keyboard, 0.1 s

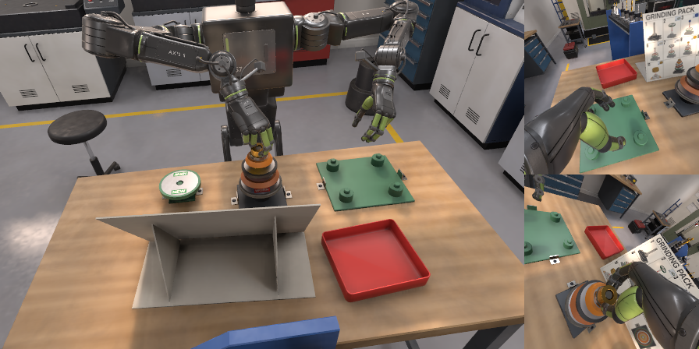R -33 531 721, -1 100 1, 64 1 -77, 32, tips 15 23 124, 24 70 125, 7 70 124, -10 43 56, -22 42 51. L 269 563 832, -46 88 -10, -21 -1 98, 62, tips 15 -8 125, 24 -85 125, 6 -85 125, -10 -40 66, -21 -39 60. Base. Camera 723, -3 66 75, 100 4 0

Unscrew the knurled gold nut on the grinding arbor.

R> r1 q8 x15
